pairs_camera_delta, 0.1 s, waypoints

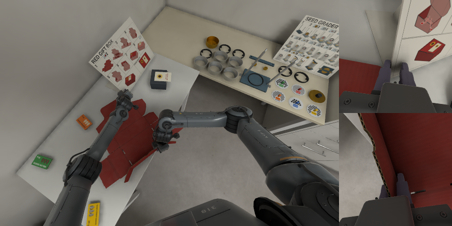R -65 208 759, -19 53 83, -50 -78 39, 10. L -312 -142 883, -30 -47 83, 80 -60 -5, 21. Base. Camera 808, 0 -36 -93

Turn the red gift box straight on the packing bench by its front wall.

R: position x=+2 y=+3 z=+4 rotation rx=-0.4 ry=+0.9 rz=+1.6 grip=-10 | L: position x=-1 y=+4 z=+4 rotation rx=-1.0 ry=+0.2 rz=+0.1 grip=-2 | base forward=+0 left=+0 turn_left=+0.1
